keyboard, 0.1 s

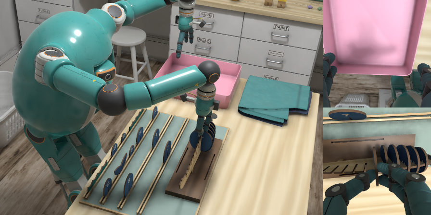R 170 920 1216, 1 100 8, 33 -8 94, 0, tips 0 -9 145, 12 7 146, -12 7 146. L 128 873 1728, 1 100 0, -34 0 -94, 126, tips 0 75 145, 12 -74 147, -12 -74 147. Base. Camera 1062, 2 57 82, 100 -4 0

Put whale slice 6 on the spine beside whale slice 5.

R> r1 z2 thumb 0 -1 0 index 0 1 0 middle 0 1 0
